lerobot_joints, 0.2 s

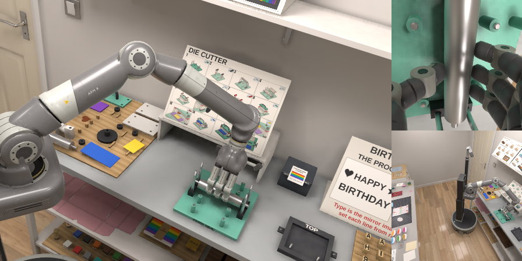R joints -12 60 -40 72 1 82 96, 670 -154 70, -22 -14 -97, -78 -57 26, 29, tips 0 -25 174, 30 28 178, 0 28 178, -30 28 178. Torso joints 793. Camera 45 -854 1011, 45 66 -60, 88 -46 15
{"j1.pos": -12.4, "j2.pos": 59.8, "j3.pos": -39.6, "j4.pos": 71.6, "j5.pos": 0.8, "j6.pos": 81.7, "j7.pos": 95.7, "grip.pos": 19, "thumb_x.pos": 0.0, "thumb_y.pos": -24.9, "thumb_z.pos": 174.0, "index_x.pos": 30.3, "index_y.pos": 27.5, "index_z.pos": 177.8, "middle_x.pos": 0.0, "middle_y.pos": 27.5, "middle_z.pos": 177.9, "ring_x.pos": -30.3, "ring_y.pos": 27.6, "ring_z.pos": 177.9, "t1.pos": 792.7}

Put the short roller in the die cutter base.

{"j1.pos": -12.4, "j2.pos": 60.2, "j3.pos": -39.5, "j4.pos": 71.6, "j5.pos": 1.1, "j6.pos": 81.2, "j7.pos": 95.9, "grip.pos": 10, "thumb_x.pos": 0.0, "thumb_y.pos": -3.1, "thumb_z.pos": 164.2, "index_x.pos": 30.3, "index_y.pos": 15.0, "index_z.pos": 174.3, "middle_x.pos": 0.0, "middle_y.pos": 15.0, "middle_z.pos": 174.3, "ring_x.pos": -30.3, "ring_y.pos": 15.0, "ring_z.pos": 174.4, "t1.pos": 792.9}
